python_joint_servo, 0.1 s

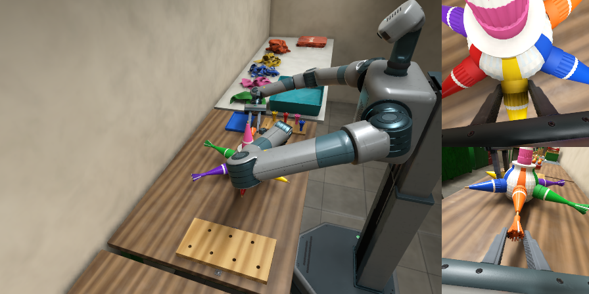R joints 56 50 -73 63 -41 80 -106, 605 -289 68, -15 87 -47, 99 17 0, 37. L joints 77 25 -103 128 -127 84 90, 465 44 66, 25 -7 -97, -31 -95 -1, 56. Torso joints 754. Base. Camera 285 1012 930, 31 -75 -59, -94 -34 -5
right.servo_j([0.969, 0.870, -1.265, 1.093, -0.724, 1.389, -1.844])
right.gripper.move(0.037)
left.servo_j([1.336, 0.437, -1.799, 2.242, -2.212, 1.458, 1.564])
left.gripper.move(0.056)
torso.move(0.754)
base.move(0.000, 0.000, 0.000)

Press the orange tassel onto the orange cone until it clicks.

right.servo_j([0.961, 0.876, -1.264, 1.132, -0.726, 1.356, -1.827])
right.gripper.move(0.034)
left.servo_j([1.334, 0.442, -1.797, 2.244, -2.213, 1.451, 1.563])
left.gripper.move(0.049)
